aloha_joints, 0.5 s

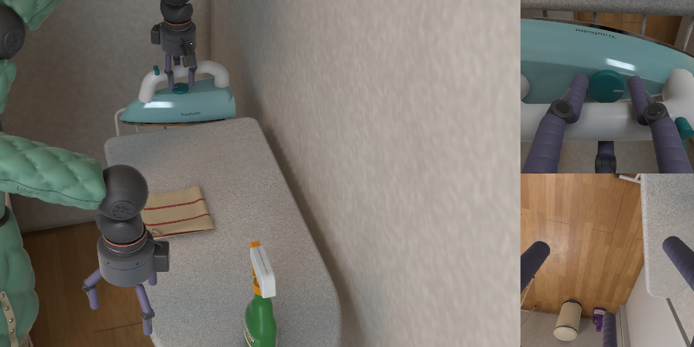R joints -29 27 14 87 -20 63 40, 494 32 1106, 0 0 -100, 0 100 0, 102. L joints 82 12 27 67 -3 53 84, 108 761 971, 0 0 -100, -26 -96 0, 42. Torso joints 261. Camera 1072 -661 2155, -35 67 -65, 88 48 3
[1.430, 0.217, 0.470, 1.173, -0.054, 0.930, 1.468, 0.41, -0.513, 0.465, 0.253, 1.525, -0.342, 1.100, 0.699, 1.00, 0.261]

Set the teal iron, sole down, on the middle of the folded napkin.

[1.401, 0.101, 0.442, 1.228, -0.063, 1.017, 1.524, 0.32, -0.509, 0.463, 0.253, 1.527, -0.341, 1.098, 0.696, 1.00, 0.261]
